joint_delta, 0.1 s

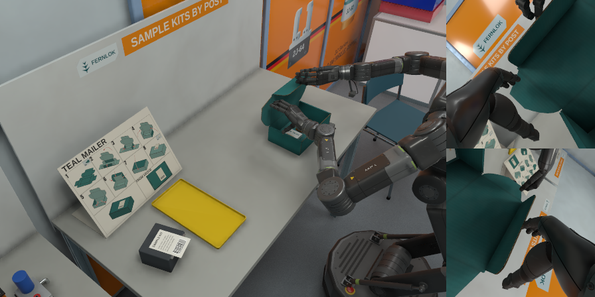R joints 64 38 -72 111 3 -40 -17, 587 -60 276, 98 -12 -16, 12 99 -2, 96, tips 15 -12 123, 26 105 124, 4 107 125, -12 107 122, -28 104 102. L joints 41 43 -64 109 -35 -50 75, 574 150 173, 81 3 -59, -57 26 -78, 96, tips 15 12 123, 21 -106 124, 4 -107 125, -13 -107 122, -28 -104 102. Torso joints 371. Base. Camera -64 1257 1125, 49 -57 -66, -77 -64 -2

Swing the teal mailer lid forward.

R475498499498471502505500t500500500i503502500m500500500l500500500 L481560523515504539526500t500500500i500500500m500500500r500500500l500500500 B500500500
